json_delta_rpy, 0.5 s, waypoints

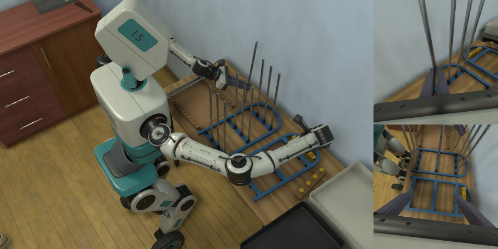R 476 -444 958, 2 54 -84, 100 -4 -1, 128. L 605 -48 886, 71 -49 -50, -55 -83 3, 8. Base. Camera -246 -1008 2189, 29 56 -78, 84 -54 -8

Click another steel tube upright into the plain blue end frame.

{"right": {"position": {"x": 0.0, "y": 0.2, "z": 0.0}}, "left": {"position": {"x": 13.6, "y": -17.2, "z": -17.9}, "rotation": {"roll": -1.4, "pitch": -5.1, "yaw": -1.4}, "grip": 0.00}, "base": {"forward": 0.0, "left": 0.1, "turn_left": 0.0}}
